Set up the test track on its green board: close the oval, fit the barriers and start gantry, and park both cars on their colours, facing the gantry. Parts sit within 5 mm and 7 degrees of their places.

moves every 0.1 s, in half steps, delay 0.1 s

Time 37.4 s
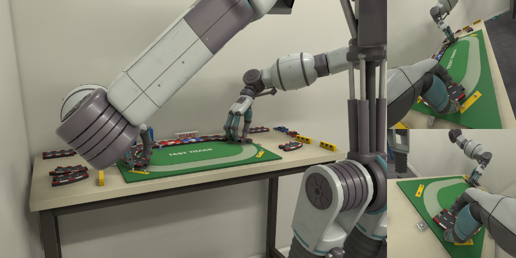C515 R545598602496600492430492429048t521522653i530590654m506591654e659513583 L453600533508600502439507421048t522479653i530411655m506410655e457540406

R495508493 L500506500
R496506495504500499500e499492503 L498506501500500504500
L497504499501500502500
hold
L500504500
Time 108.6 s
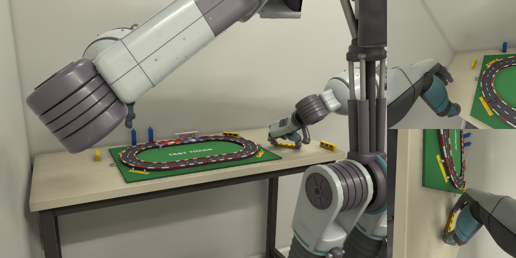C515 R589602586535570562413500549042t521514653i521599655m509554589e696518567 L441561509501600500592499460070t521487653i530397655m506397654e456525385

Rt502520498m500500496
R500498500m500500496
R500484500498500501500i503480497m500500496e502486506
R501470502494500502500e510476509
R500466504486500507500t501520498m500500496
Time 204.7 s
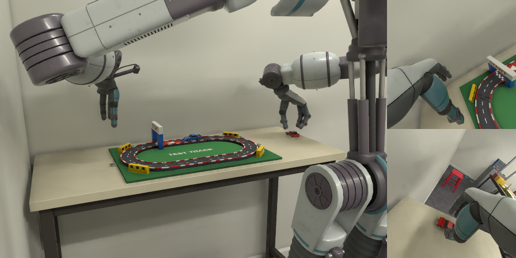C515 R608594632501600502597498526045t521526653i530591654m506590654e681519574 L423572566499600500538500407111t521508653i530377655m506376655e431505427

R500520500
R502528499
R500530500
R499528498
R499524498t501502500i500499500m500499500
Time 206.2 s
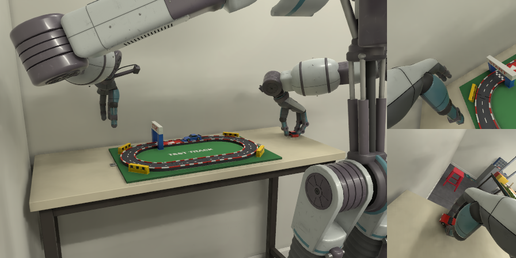C515 R608601631501600502597499526025t521534653i530579654m506579654e679523572 L423572566499600500538500407111t521508653i530377655m506376655e431505427

R470452494499488498500m500496499e493478515
R443448485499478498500e479480518
R414462475500470500500e462490518
R400478471500464500500e451496518
R393490470500462500500e442500517
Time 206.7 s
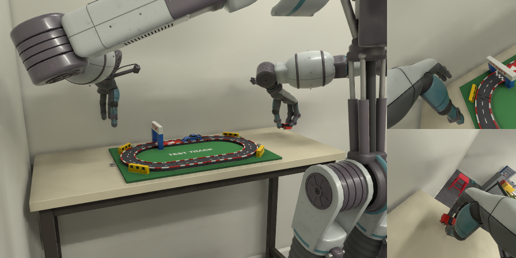C515 R592591627501600502590498544025t521534653i530579654m506579654e673519577 L423572566499600500538500407111t521508653i530377655m506376655e431505427

R393492472500462500500e440500516
R395494471500462500500e439500514
R395494471500460500500e439498514
R395492471500460500500e438496512
R394492469500462500500e438494512
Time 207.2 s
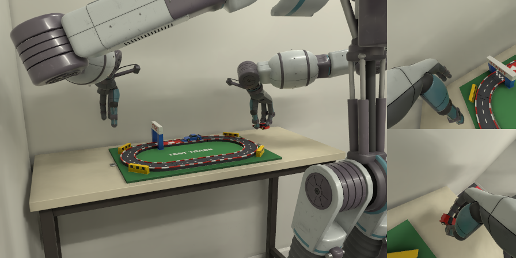C515 R565589620501600502569497572025t521534653i530579654m506579654e657519581 L424572566499600500538500407111t521508653i530377655m506376655e431505428

R393492470501462502500e438494510
R393496470499462503500e437494509
R393494472499460503500e436492507
R395492471501460502500e436490505
R394494469500460500500e435490503
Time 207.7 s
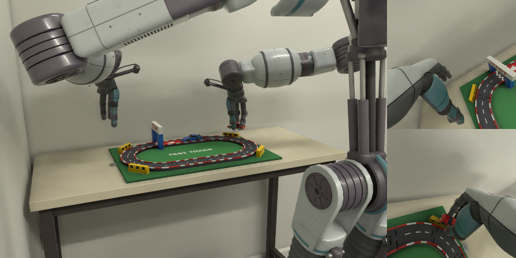C515 R538588613500600503541498591025t521534653i530579654m506579654e640517583 L423572567499600500538500407111t521508653i530377655m506376655e431505428

R395492471500462500500e435490503
R395492471501462502500e436488500
R395494471501462502500e437488498
R395492471501460502500e435486497
R394492469501460502500e435486497
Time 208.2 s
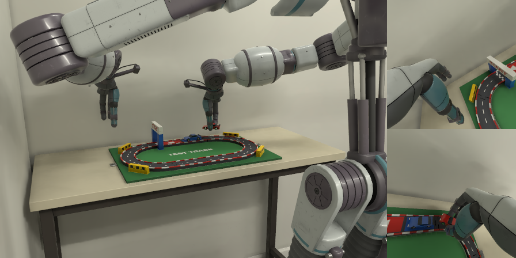C515 R511586606500600503508497600025t521534653i530579654m506579654e623513583 L423572566499600500538500407111t521508653i530377655m506376655e431505428

R394494469501462502500e435488492
R393492472499462503500e434488490
R396496473499462503500e436488488
R402506473501464502500e439492484
R419520477501470502500
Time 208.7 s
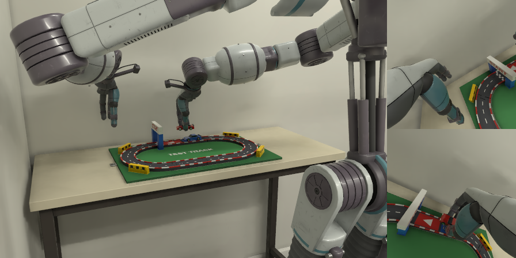C515 R484585598500600503475497597025t521534653i530579654m506579654e606510580 L423572566499600500538500407111t521508653i530377655m506376655e431505428

R436530483501476502500
R465538492
R486534497499494503500
R501522502
hold
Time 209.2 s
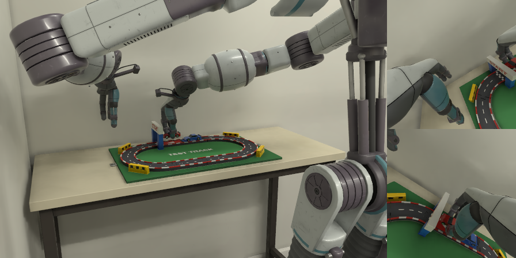C515 R475592596499600503463497593025t521534653i530579654m506579654e599513577 L423572566499600500538500407111t521508653i530377655m506376655e431505428

hold
hold
hold
hold
hold
hold
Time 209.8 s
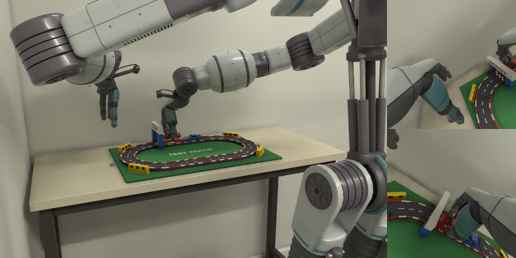C515 R475593596499600503464497593025t521534653i530579654m506579654e600513577 L423572566499600500538500407111t521508653i530377655m506376655e431505427

hold
R501508497501498497500
R500516496503496497500
R500520496503496497500e492500496
R499516498t500508498i500496499m500497499
Rt500503500i500499500m500499500
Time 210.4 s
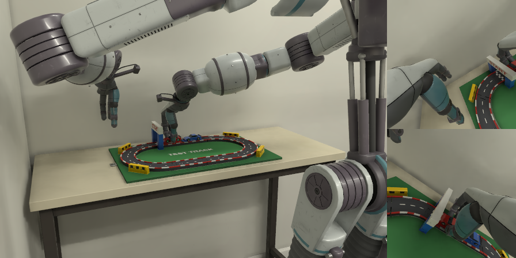C515 R476596596501600504462496592025t521534653i530579654m506579654e599514576 L423572566499600500538500407111t521508653i530377655m506376655e431505428

Rt500499500i500501500m500501500
hold
Rt500499500i500501500m500501500
Ri500501500m500501500
R500496500t500497500i500503500m500503500
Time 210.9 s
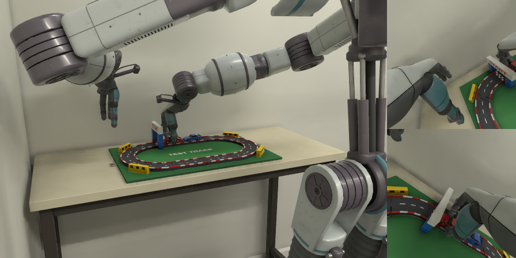C515 R476596595501600504461496592029t521532653i530581654m505581654e599514576 L423572566499600500538500407111t521508653i530377655m506376655e431505428

R500482500t500495500i500505500m500507500
R501464497t501499500i500502500m500503500
R510444488t501497500i500504500m500504500
R522432475t501495500i500506500m500506500e524470523
R538430454t500491500i500510500m500509500e534470528
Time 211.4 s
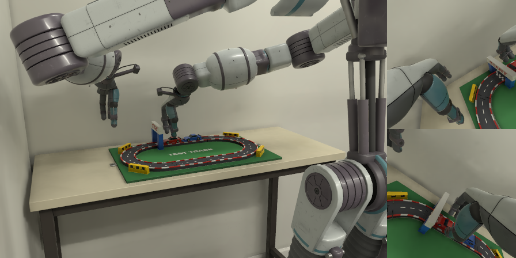C515 R478586593500600504462496592041t521527653i530588654m505588654e602510579 L423572566499600500538500407111t521508653i530377655m506376655e431505427

R550434441t500489500i500511500m500510500e540476526
R557444430497502499500t500489500i500511500m500511500e542488521
R559444429496502500500t500492500i500508500m500508500e539488518
R561446428496502500500e535488515
R561450428e532490512
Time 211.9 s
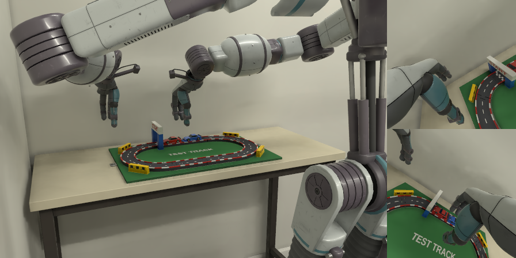C515 R491571576499600503463496593069t521513653i530602654m505602654e612506584 L423572566499600500538501407111t521508653i530377655m506376655e431505427

R555460430497502497500e524496508
R550474439497502497500e518502504
R535498457e513508500
R521514475497502499500e507512497
R509516490
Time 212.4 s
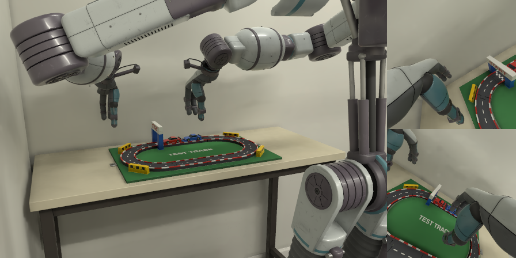C515 R502566563499600502464498593070t521513653i530603654m505603654e617507585 L424572566499600500538500407111t521508653i530377655m506376655e431505427

hold
hold
hold
hold
hold
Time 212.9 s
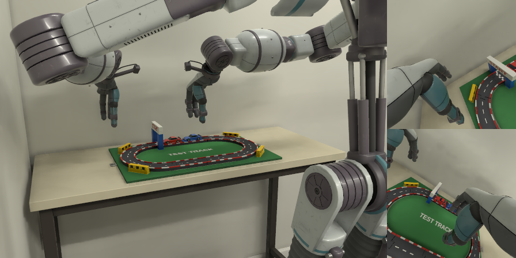C515 R502567563499600501464499593070t521513653i530603654m505603654e618507585 L423572566499600500538500407111t521508653i530377655m506376655e431505427

hold
hold
hold
hold
hold
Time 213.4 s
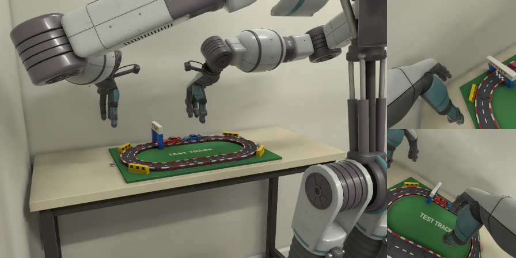C515 R502567563499600501464499593070t521513653i530603654m505603654e618507585 L423572566499600500538500407111t521508653i530377655m506376655e431505427

done
